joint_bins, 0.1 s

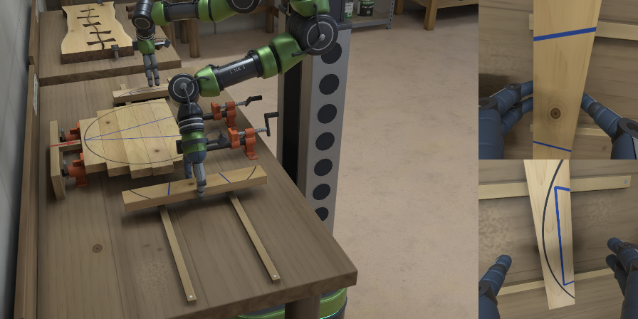R joints 30 -16 100 -29 -69 -113, 310 -390 78, 0 15 -99, 1 99 15, 121, tips 0 -70 146, 12 69 147, -12 69 147. L joints -1 -20 97 -41 -80 -81, 317 288 56, 0 0 -100, 1 100 0, 49, tips 0 32 145, 12 -34 146, -12 -34 147. Torso joints 816. Base. Camera 546 1368 799, -26 -81 -52, -95 31 -2

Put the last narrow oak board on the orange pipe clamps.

128 128 128 128 128 128 245 128 128 128 128 128 128 128 128 128 128 128 129 128 128 128 69 128 129 129 128 128 128 128 128 128 128 128 128 128
